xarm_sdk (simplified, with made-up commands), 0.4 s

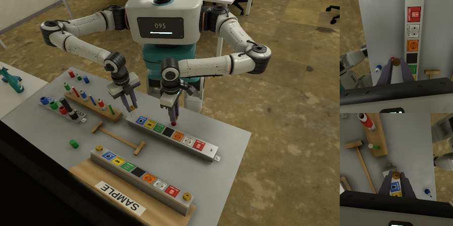R 396 -114 86, -1 0 -100, -76 65 1, 25. L 426 97 90, 0 -1 -100, 98 -20 0, 25. Base. Camera 949 248 771, -61 -20 -77, -20 97 -9
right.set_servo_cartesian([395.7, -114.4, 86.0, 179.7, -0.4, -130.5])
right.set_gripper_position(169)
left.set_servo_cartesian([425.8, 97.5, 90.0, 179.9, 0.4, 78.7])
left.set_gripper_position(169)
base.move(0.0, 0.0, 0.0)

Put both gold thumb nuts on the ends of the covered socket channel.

right.set_servo_cartesian([418.8, -114.7, 79.5, 180.1, 0.1, -131.7])
right.set_gripper_position(110)
left.set_servo_cartesian([485.6, 183.5, 90.6, 180.0, 0.0, 101.9])
left.set_gripper_position(112)
